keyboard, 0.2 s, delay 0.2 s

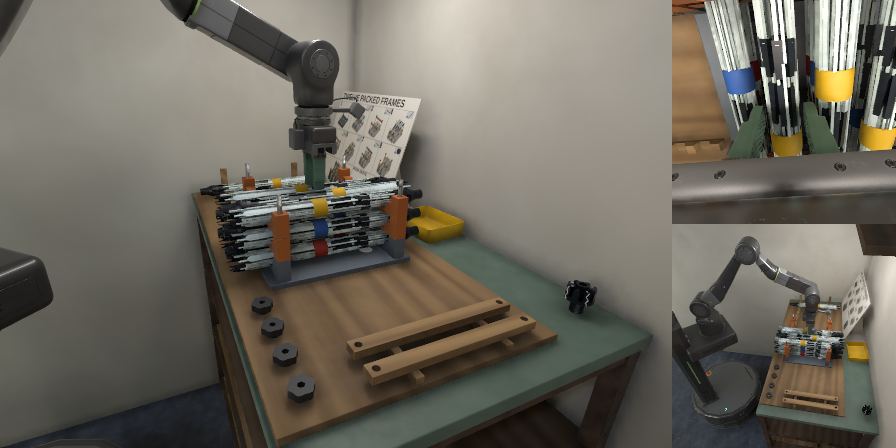R -41 209 722, 0 100 0, 41 0 -91, 37. Base. Camera 343, 0 37 93, 100 -1 0

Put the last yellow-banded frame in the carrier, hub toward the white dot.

> a4 r18 w10
